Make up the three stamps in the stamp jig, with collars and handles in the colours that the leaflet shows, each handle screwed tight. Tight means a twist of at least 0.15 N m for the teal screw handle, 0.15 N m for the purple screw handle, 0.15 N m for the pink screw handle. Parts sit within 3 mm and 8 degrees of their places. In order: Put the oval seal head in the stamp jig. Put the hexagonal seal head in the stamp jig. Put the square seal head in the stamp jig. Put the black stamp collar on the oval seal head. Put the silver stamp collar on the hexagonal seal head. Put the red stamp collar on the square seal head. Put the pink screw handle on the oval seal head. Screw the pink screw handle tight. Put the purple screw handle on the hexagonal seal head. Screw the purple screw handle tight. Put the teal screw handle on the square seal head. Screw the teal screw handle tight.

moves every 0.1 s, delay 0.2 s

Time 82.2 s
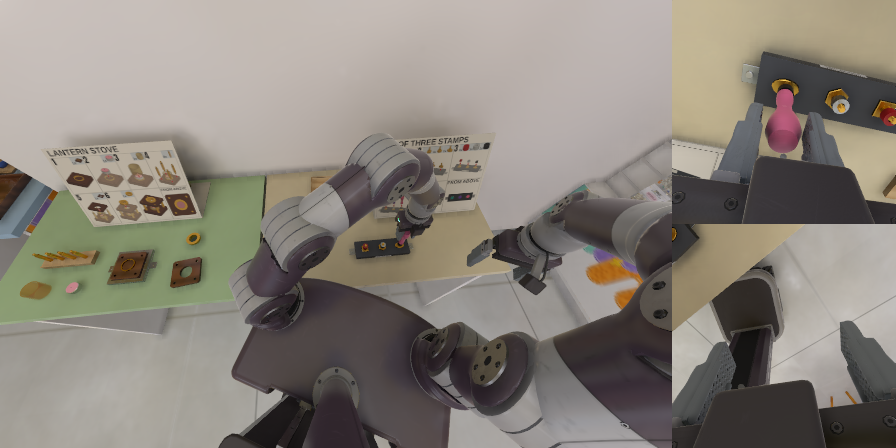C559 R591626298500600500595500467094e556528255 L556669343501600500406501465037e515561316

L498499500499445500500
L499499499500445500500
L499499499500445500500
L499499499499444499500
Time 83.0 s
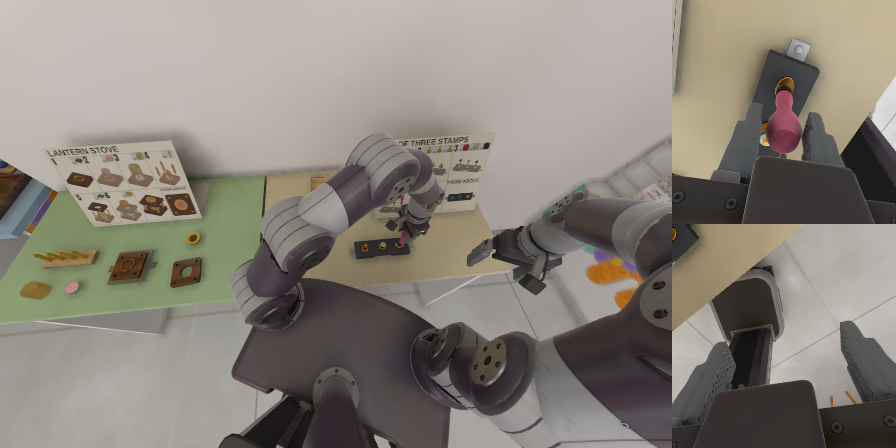C559 R591626298500600500595500467094e556528255 L556669343501600500548500412037e516562316

L499499499499446500500
L499499499500456499500
L499499499500471499484
L499499499500496500500
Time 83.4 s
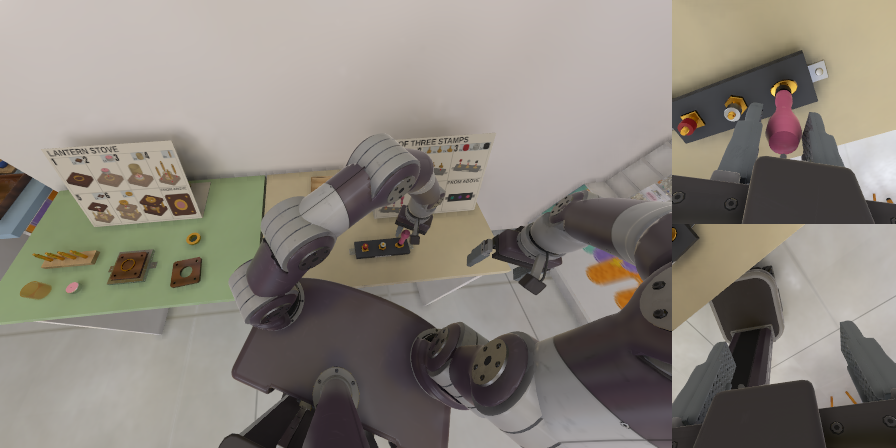C559 R591626298500600500595500467094e556528255 L556669343500600500597500475037e515561316

L499499500500519500500
L499499500500538500500
L499499500501551500500
L499499500501555500493
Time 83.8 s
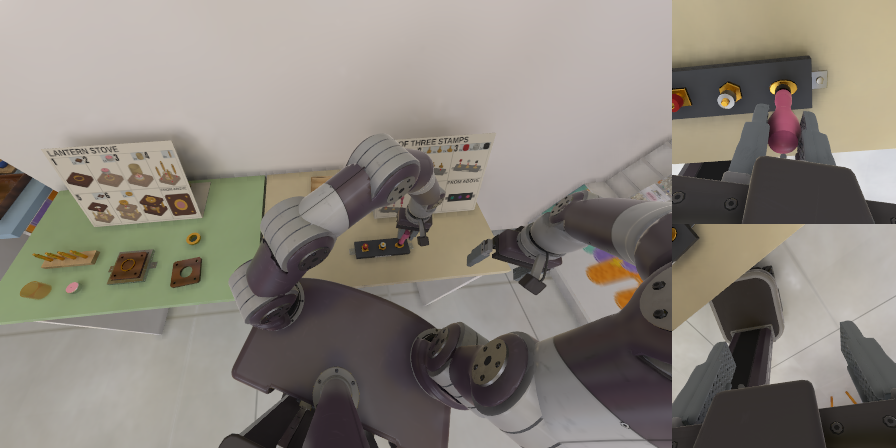C559 R591626298500600500595500467094e556528255 L556669343500600500597500477027e515562316

L498499499501555500504
L498499500501556500500
L498499500501556500500
L499499500502555500500
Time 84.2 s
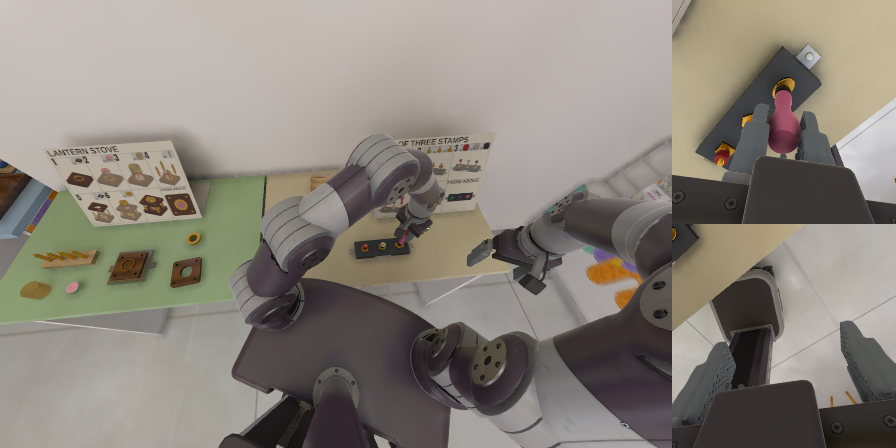C559 R591626298500600500595500467094e556528255 L556669343501600500551499414027e515562316

L499499500502555500500
L499499500502556500500
L499499500502556500500
L499499500502556500500
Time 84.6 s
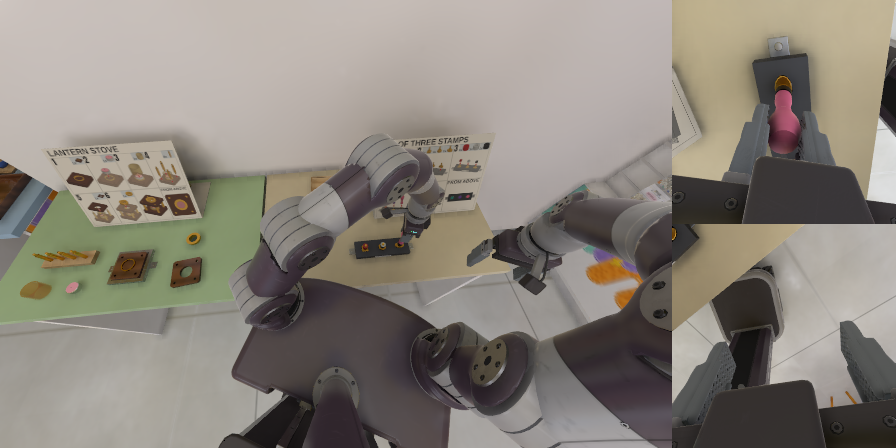C559 R591626298500600500595500467094e556528255 L556669343500600499459499409027e515562316

L499499501501555499500
L499499500501555499500
L499499500502556499500
L500499500501556499500
